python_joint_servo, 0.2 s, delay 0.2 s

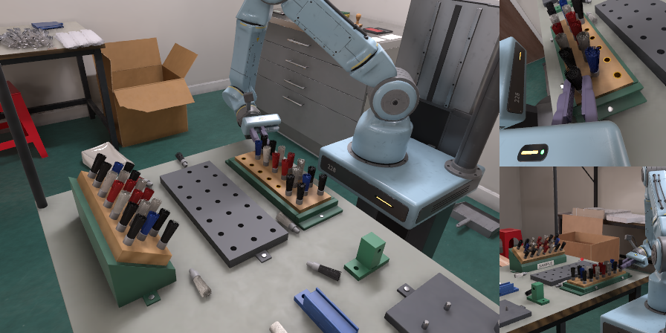R joints 46 47 -5 124 26 96 -24, 373 -139 854, 24 92 -32, 97 -25 1, 13. Torso joints 466. Base. Camera 879 525 1307, -49 -69 -53, -82 56 3
arm.servo_j([0.795, 0.816, -0.093, 2.163, 0.449, 1.671, -0.416])
arm.gripper.move(0.013)
torso.move(0.466)
base.move(0.000, 0.000, 0.000)

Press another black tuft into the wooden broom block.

arm.servo_j([0.790, 0.809, -0.098, 2.167, 0.455, 1.661, -0.416])
arm.gripper.move(0.025)
